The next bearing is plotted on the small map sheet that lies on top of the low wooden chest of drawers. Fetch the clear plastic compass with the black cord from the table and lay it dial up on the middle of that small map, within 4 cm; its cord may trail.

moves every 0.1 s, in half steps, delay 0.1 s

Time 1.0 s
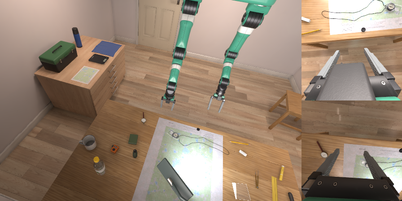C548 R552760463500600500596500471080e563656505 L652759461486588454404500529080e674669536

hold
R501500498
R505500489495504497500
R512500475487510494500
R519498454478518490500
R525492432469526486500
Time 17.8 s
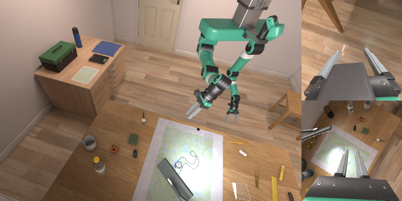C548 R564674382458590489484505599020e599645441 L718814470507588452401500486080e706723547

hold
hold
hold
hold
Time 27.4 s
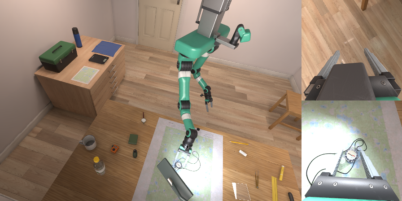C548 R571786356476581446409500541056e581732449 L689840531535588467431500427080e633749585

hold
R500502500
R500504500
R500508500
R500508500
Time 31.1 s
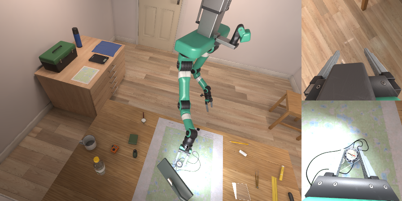C548 R571786356476581446409500541046e581732449 L690840531535588467431500427080e633749585

R493400486500502504500
R494384480
R497374474
R499372469
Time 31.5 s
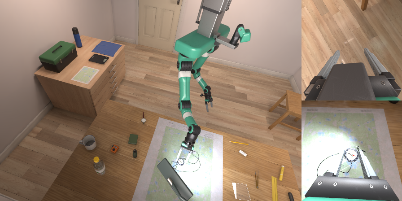C548 R570768353474580446409498542046e582729447 L690840531535588467431500427080e633749585

R501372465
R502372463500502500500
R503372461
R503372461
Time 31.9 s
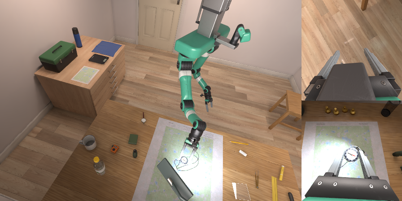C548 R570745348474580447409498542046e582718438 L689840531535588467431500427080e632749585

R504372464
R505372467
R505372471
R502370477
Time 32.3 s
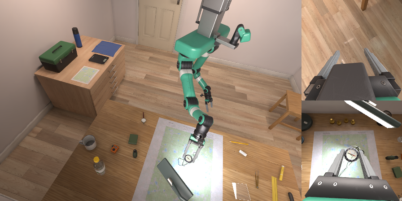C548 R571723341473580447410498543046e583702429 L689840531535588467431500427080e632749585

R501368485
R499368493
R501368503
R501370512
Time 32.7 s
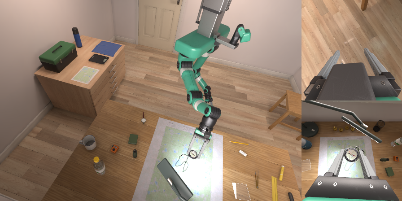C548 R571701339473580447409498542046e584682424 L689840531535588467431500427080e632749585

R500382520
R498400523
R498422523
R499438522
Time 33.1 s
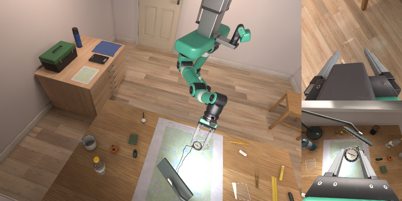C548 R571683341473580446409498542046e584665425 L689840531535588467431500427080e633749585

R499456515
R501472512
R500484504
hold
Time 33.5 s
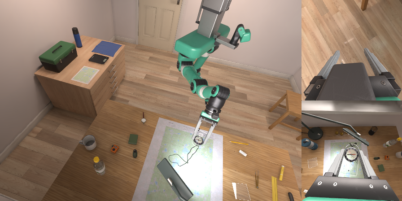C548 R571674345473580447409498542046e584659426 L689840531535588467431500427080e633749585

hold
R500500500
hold
hold
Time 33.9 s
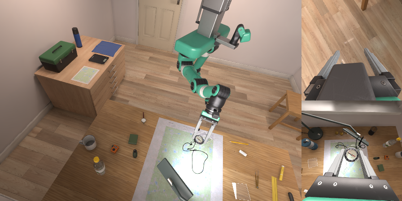C548 R571673345474580447409498542046e584658426 L690840531535588467431500427080e633749585

hold
hold
B494500494
B482499482
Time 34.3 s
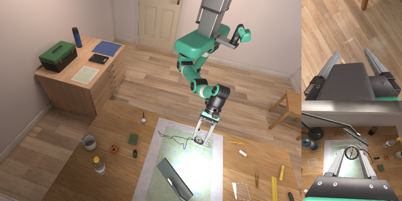C548 R571673345473580447410498543046e584658426 L690840530535588467431500427080e633749585

B467498467
B454498454
B445499446
B441499442
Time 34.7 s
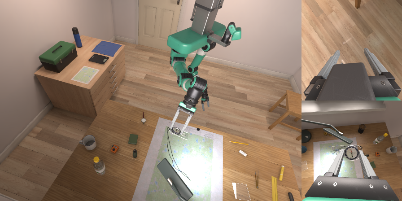C548 R539673361468580450415498552046e565658437 L677840532531588463424500435080e627749591

B442499442
B448499446
B457500455
B468500468
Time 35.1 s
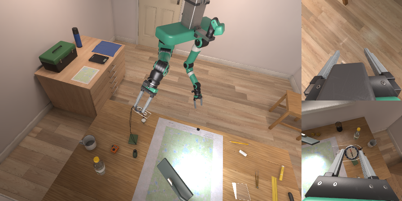C548 R492673393460580456425498566046e530658464 L657840539524588459414500449080e619749604

B483499483
B495498493
B498494492
B494486482
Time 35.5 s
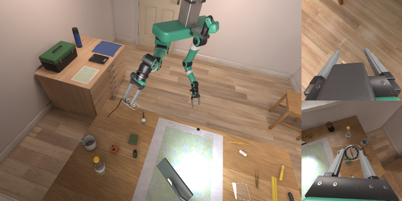C548 R480673403458580458428498569046e519658476 L653840540522588457411500454080e616749610

B488478471
B484471461
B480466452
B477461445
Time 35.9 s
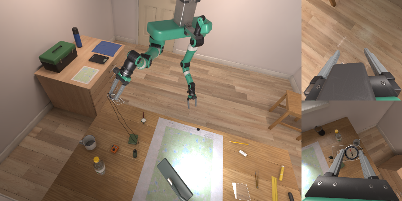C548 R453673413454580462435498576046e502658481 L638840533518588456407500462080e610749607

B474456438
B471451432
B469448427
B467446423
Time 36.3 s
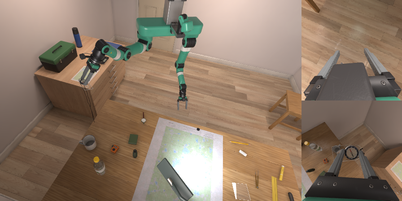C548 R402673443447580472451498587046e465658498 L607840525509588453402500481080e594749602

B466444421
B465443420
B466444420
B466445421
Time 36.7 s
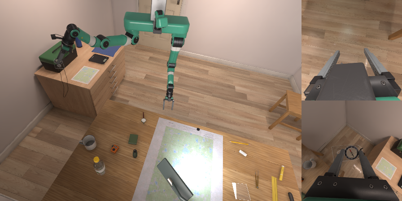C548 R348673492442580485473498596046e423658531 L566840523498588452400500505080e573749601

B468446424
B470449428
B472453433
B474457439
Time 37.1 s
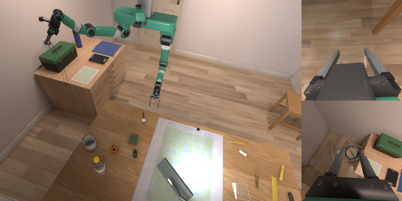C548 R313673542440580497493498600046e390658571 L533840529488588454403500525080e553749605

B478462446
B482468455
B485474464
B489480473
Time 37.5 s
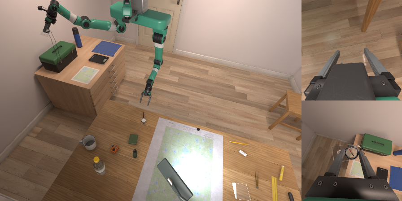C548 R291673592441580508511498599046e374658604 L505840540480588456409500542080e539749610

B493487482
hold
hold
hold
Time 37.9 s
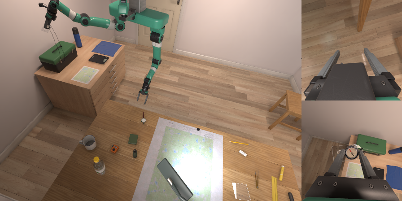C548 R288673605441580511516498599046e369658616 L499840544478588457411500546080e535749613

hold
hold
hold
hold
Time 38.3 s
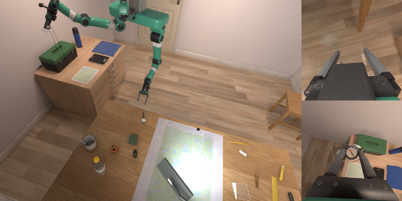C548 R288673605441580511516498599046e369658615 L499840543478588457411500546080e535749613

hold
R501506503
R503516508500502500500
R504530515500504500500
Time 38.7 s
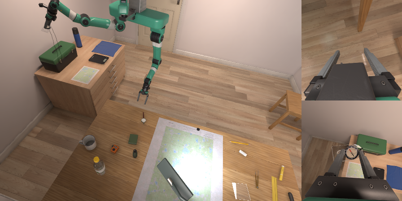C548 R288674605441580511516498599046e369658615 L499840543478588457411500546080e535749613

R504542520500506500500
R507558528500508500500
R509568533498508499500
R509568533498508499500
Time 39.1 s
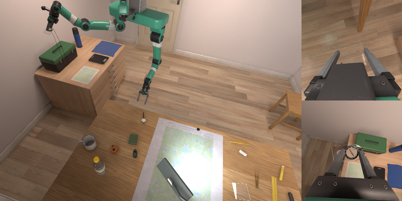C548 R289681609441580513519499598046e367668616 L499840543478588457411500546080e535749613

R507558528499508497500
R504544520501506498500
R505530513
R503518508500502500500
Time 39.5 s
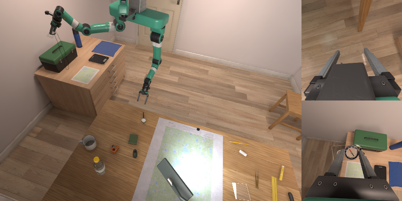C548 R290691613443581514523499597046e367680618 L499840543478588457411500546080e535749613

hold
hold
hold
hold
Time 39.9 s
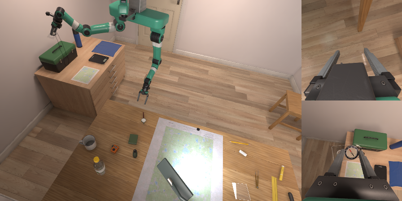C548 R290693614443581515524499597046e367683618 L499840543478588457411500546080e535749613

hold
hold
hold
hold
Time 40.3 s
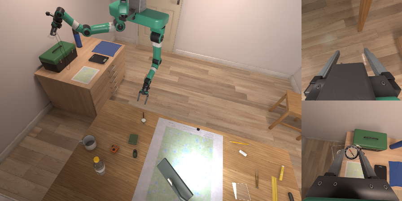C548 R290693614443581515524499597046e367683618 L499840543478588457411500546080e535749613

hold
R501508503
R501518507
R500536513500502500500
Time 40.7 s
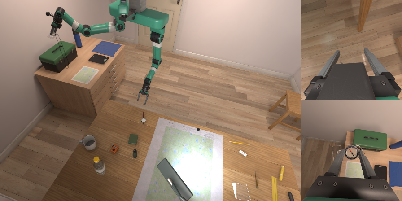C548 R290693614443581515524499597046e367683618 L499840543478588457411500546080e535749613

R500552518
R502572525
R503588530500502500500
R505606536500504500500
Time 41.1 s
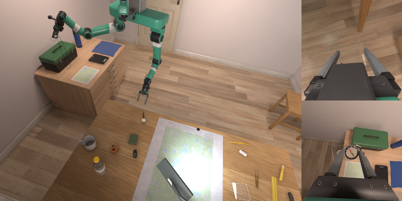C548 R290701617443581515524499597046e367691620 L499840543478588457411500546080e535749613

R505616540500506500500
R506624545
R504628544502506501500
R504630537500504500500
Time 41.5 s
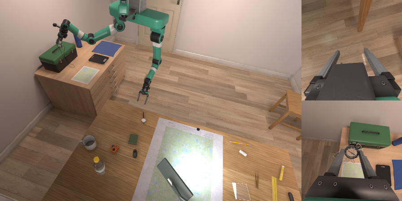C548 R291720624443580518528498596047e371707625 L499840543478588457411500546080e535749613

R505630536502504501500
R507630528502504501500
R506632520
R507632512500502500500
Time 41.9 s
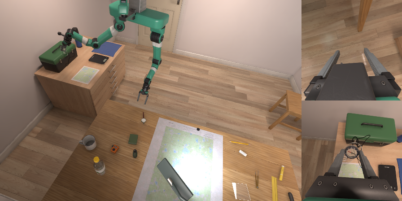C548 R292745630444580520530498595046e379720629 L499840543478588457411500546080e535749613

R508632506
R512632499498500499500
R514632493496500500500
R519630491496502500500
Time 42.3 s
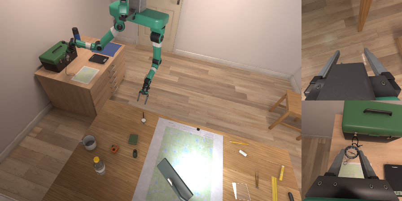C548 R294768631444581520531498595046e385728631 L499840543478588457411500546080e535749613

R525630494
R533628496
R541626497500502500500
R553620501
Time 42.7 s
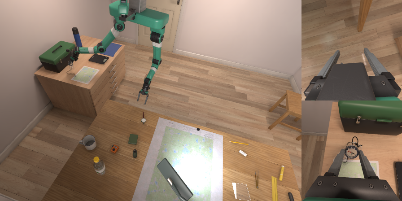C548 R298791631444581519532500595046e390733632 L499840543478588457411500546080e535749613

R565614502500502500500
R579608506
R585600507
R583586511
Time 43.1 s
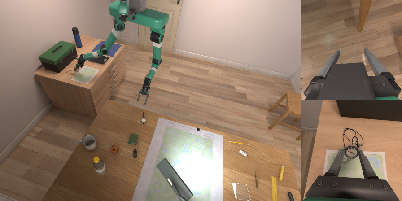C548 R309811631445581520533499594046e397738632 L499840543478588457411500546080e535749613

R576570512
R566556509
R557546507500500500500
R544536505
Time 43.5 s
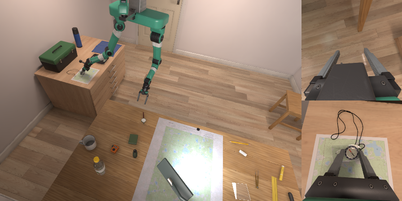C548 R322822633444580520533500594046e408744634 L499840543478588457411500546080e535749613

R536528504501500498500
hold
R531526506
hold
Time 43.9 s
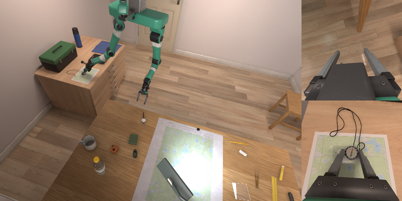C548 R324823633442579520533501595046e412746635 L498840543478588457411500546080e535749613

hold
hold
hold
R531528506498502490500
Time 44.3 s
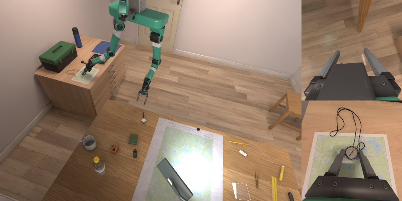C548 R324823633441579520533501595046e413746635 L498840543478588457411500546080e535749613

R535530505499502488500
R540532508
R543534507498504486500
R511504501500500500500
